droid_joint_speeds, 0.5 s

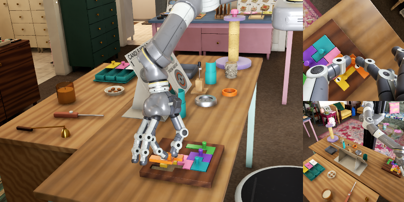R joints -23 96 71 62 128 -62 -133, 418 642 79, -22 32 -92, 69 72 9, 7, tips 0 -17 175, 30 94 176, 0 13 178, -30 95 176. Torso joints 886. Base. Camera 115 1490 613, 35 -86 -38, -93 -35 -6

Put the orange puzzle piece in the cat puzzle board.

[0.00, 0.06, -0.01, -0.04, -0.03, 0.06, -0.03, 1.00, 0.000, 0.000, 0.000, 0.000, 0.000, 0.000, 0.000, 0.000, 0.000, 0.000, 0.000, 0.000, 0.000, 0.000, 0.000, 0.000]
